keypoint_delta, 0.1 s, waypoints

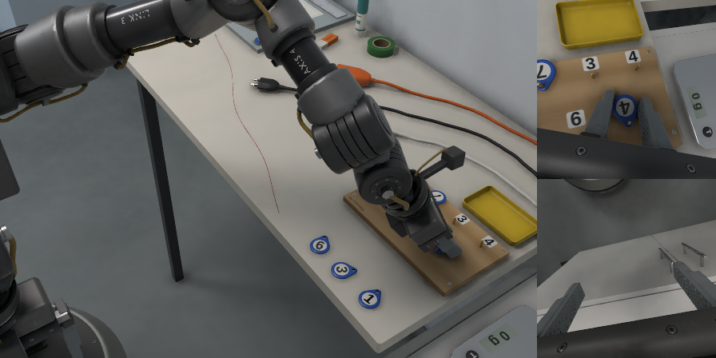R -280 637 355, 0 100 0, 84 0 54, 110. L 272 724 629, 61 79 9, 14 0 -99, 31. Camera 755, 0 69 73, 100 1 0

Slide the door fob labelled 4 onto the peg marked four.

R499499500 L499483500497499529506500469
